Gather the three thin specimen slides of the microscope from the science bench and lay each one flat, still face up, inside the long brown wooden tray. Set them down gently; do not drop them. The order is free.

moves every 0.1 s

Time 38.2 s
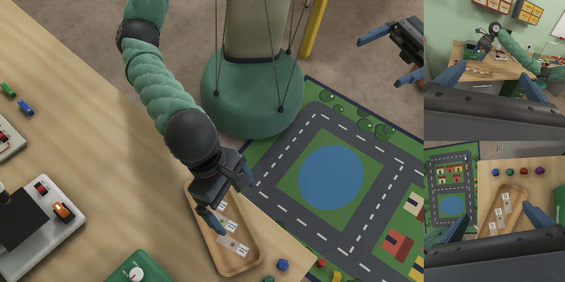C559 R514680316540589476448500414110e452680437 L585641379411507455455497589110e700694495

hold
hold
hold
hold
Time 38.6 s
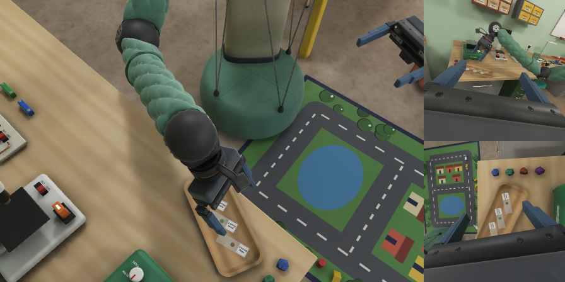C559 R514680316540589476448500414110e452680437 L585641379411507455455497589110e700694495

hold
hold
hold
hold
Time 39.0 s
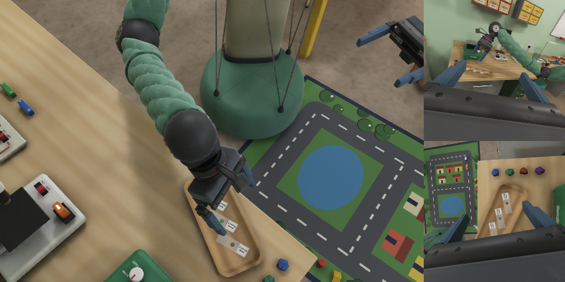C559 R514680316540589476448500414110e452680437 L585641379411507455455497589110e700694495

hold
hold
hold
hold
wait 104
done
